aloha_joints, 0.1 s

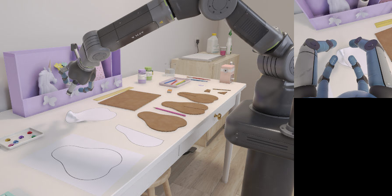R joints -54 50 -25 72 142 -37 39, 677 320 148, 74 -21 -64, -63 -56 -54, 45, tips 0 -31 146, 30 0 147, 0 30 146, -30 0 147. Camera -56 909 382, 53 -79 -30, -83 -56 1
[-0.939, 0.876, -0.445, 1.255, 2.484, -0.644, 0.676, 0.30, 0.000, -0.031, 0.146, 0.030, 0.000, 0.147, 0.000, 0.030, 0.146, -0.030, 0.000, 0.147]

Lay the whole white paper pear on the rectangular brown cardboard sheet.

[-0.922, 0.904, -0.439, 1.259, 2.474, -0.598, 0.675, 0.30, 0.000, -0.031, 0.146, 0.031, 0.000, 0.147, 0.000, 0.031, 0.147, -0.030, 0.000, 0.146]
